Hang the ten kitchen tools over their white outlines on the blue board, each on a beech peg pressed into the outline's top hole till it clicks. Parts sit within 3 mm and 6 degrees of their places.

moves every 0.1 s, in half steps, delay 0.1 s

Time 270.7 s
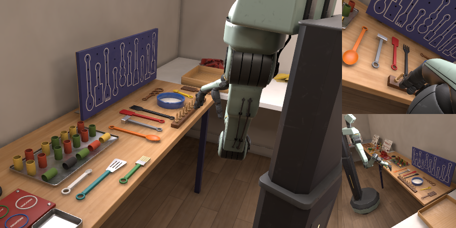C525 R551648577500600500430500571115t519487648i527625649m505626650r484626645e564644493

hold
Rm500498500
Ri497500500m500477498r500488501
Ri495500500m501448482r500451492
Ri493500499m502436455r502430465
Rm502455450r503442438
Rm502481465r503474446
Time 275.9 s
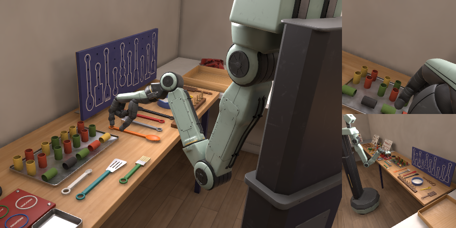C525 R462640521464592483416476548012t520535648i521578650m508552590r487548580e545654467

B500500444
B500500441
B500500438
B500500436
R502500499 B500500435
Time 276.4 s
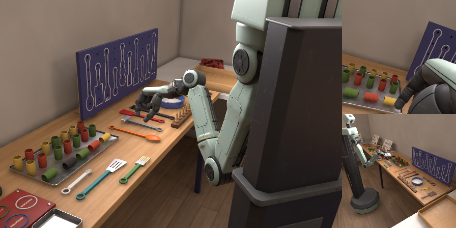C525 R486640542461592492429476566012t520535648i521578650m508552590r487548580e554654471

B500500433
B500500432
R500500500 B500500430
B500500430
B500500429
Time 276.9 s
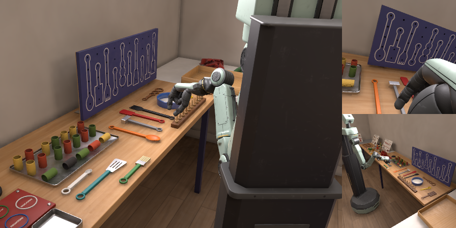C525 R518640560460592502449476583012t520535648i521578650m508552590r487548580e566654473

B500500429
B500500430
B500500430
B500500431
B500500432
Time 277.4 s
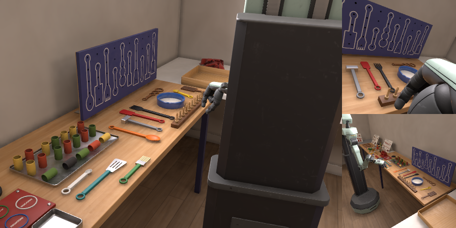C525 R555640568462592513473476593012t520535648i521578650m508552590r487548580e578654472

B500500434
B500500435
B500500437
B500500439
B500500442
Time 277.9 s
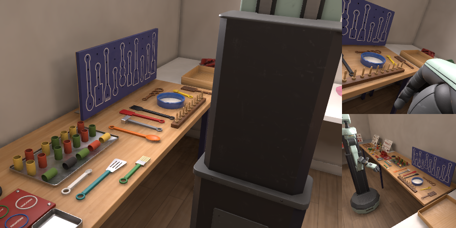C525 R590640567466592522497476597012t520535648i521578650m508552590r487548580e588654468

B500500445
B500500447
B500500451
B500500454
R498500501 B500500458
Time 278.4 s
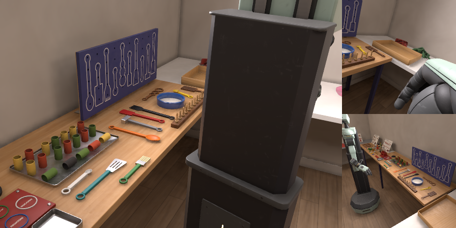C525 R616640560471592528516476596012t520535648i521578650m508552590r487548580e595654464

B500500462
B500500466
B500500470
B500500474
B500500478
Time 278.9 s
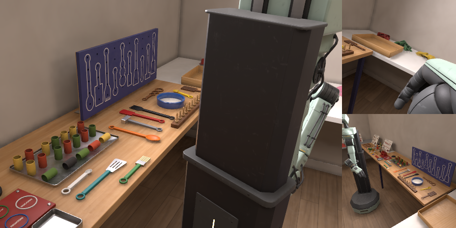C525 R632640553475592531528476593012t520535648i521578650m508552590r487548580e599654460

B500500483
R498500501 B500500488
B500500492
hold
B502500501
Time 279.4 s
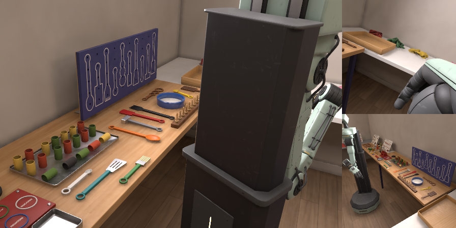C525 R637640550476592532532476592012t520535648i521578650m508552590r487548580e600654459

B507500506
R501500502 B513500511
B518500516
B524500520
B529501525
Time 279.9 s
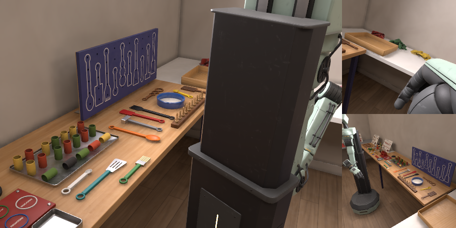C525 R637640559475592531527476593012t520535648i521578650m508552590r487548580e605654465

B533501529
R499502503 B538501531
B543501534
R501502502500498500500 B547502538
B550502541
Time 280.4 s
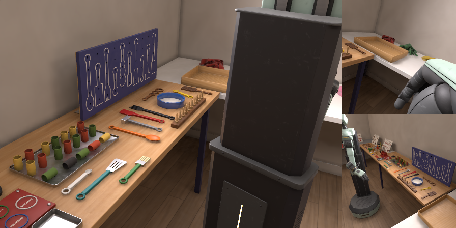C525 R636640581471592528515476596012t520535648i521578650m508552590r487548580e616654485

R501500502 B554502543
B557502546
B559503549
B561503550
R498500501 B563503550
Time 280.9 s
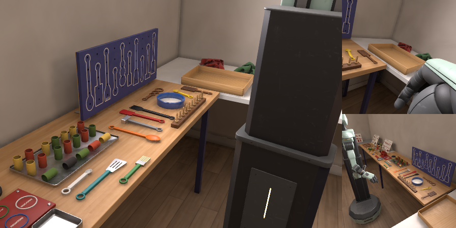C525 R630640614466592522497476597012t520535648i521578650m508552590r487548580e628654515

B564503552
B565503553
B566504553
B565504553
B564503551
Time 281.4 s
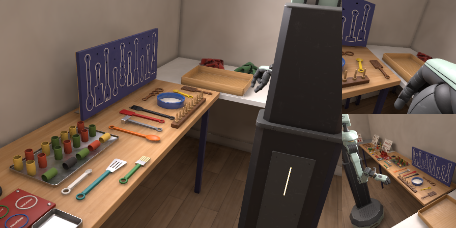C525 R616640648463592515477476594012t520535648i521578650m508552590r487548580e634654551

B564503550
B562503551
B560503549
B557503546
B554503544
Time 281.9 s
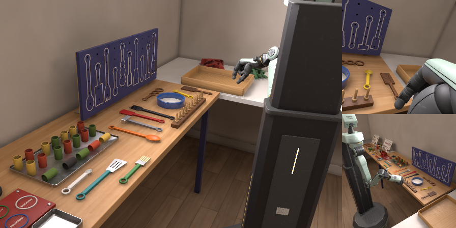C525 R597640677461592507459476588012t520535648i521578650m508552590r487548580e633654585

B551503541
B548502537
B544502533
B539502531
B534502528
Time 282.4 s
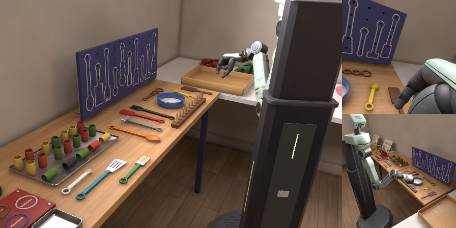C525 R579640697460592501447476581012t520535648i521578650m508552590r487548580e628654611

B530501523
B525501518
R504500499 B520501514
B514501510
R501498497 B508501507
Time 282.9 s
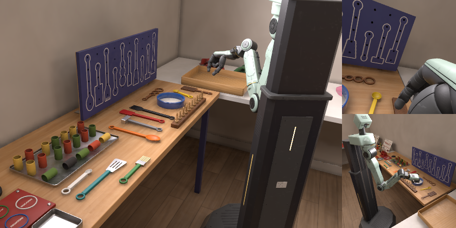C525 R570640706460592498442476577012t520535648i521578650m508552590r487548580e624654623

hold
hold
hold
hold
hold
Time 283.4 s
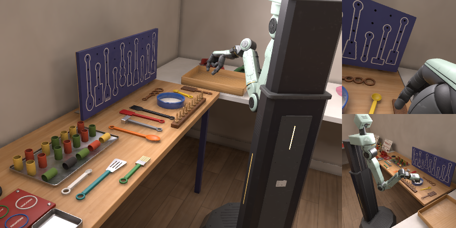C525 R569640706460592498441476577012t520535648i521578650m508552590r487548580e624654624

hold
hold
hold
hold
hold
R493508498502498493500 B500500500
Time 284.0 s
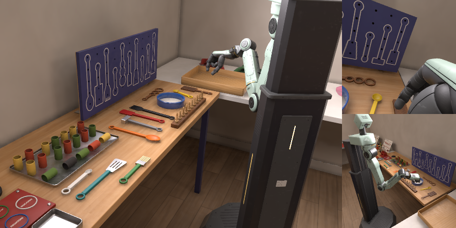C525 R569640706460592498441476577012t520535648i521578650m508552590r487548580e624654624

R486516494502494485500
R478526490504490478500
R471534488506486471500
R466544484505484463500
R463552482505482461500
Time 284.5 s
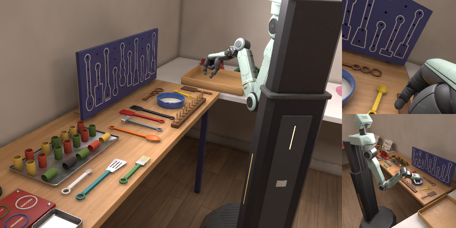C525 R564647703479598499431486571012t520535648i521578650m508552590r487548580e619653626

R471558486505486469500
R483558493504492480500
R494546495501496491500
R499530498
R500516500500500500500
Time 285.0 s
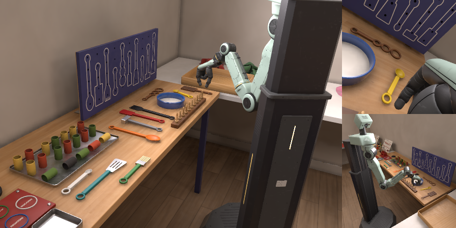C525 R560661701500600500423500564012t520535648i521578650m508552590r487548580e617654623

R500506500
hold
hold
R497498499
R495500497
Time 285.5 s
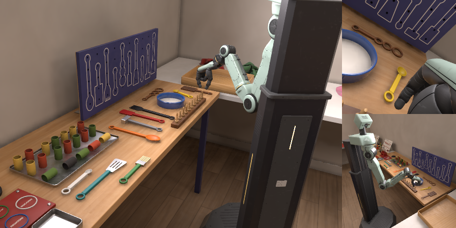C525 R559663701500600500423500564012t520535648i521578650m508552590r487548580e617654622

R495500497
R495502497
R497510499
R500520500
R500532500
